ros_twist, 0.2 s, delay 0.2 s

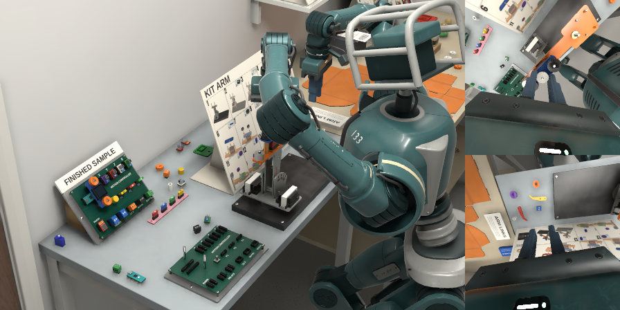R 263 -258 1001, 0 -1 -100, 23 97 -1, 25. L 326 17 1052, 0 0 -100, -98 -19 0, 23. Base. Camera 60 1492 1935, 20 -81 -54, -97 -24 0

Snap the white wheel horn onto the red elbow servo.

right_twist: {linear: {x: 0.000, y: 0.000, z: 0.000}, angular: {x: 0.00, y: 0.00, z: 0.00}}
right_gripper: {position: 0.025}
left_twist: {linear: {x: -0.001, y: 0.000, z: -0.003}, angular: {x: 0.00, y: 0.00, z: 0.00}}
left_gripper: {position: 0.012}
cmd_vel: {linear: {x: 0.000, y: 0.000}, angular: {z: 0.00}}
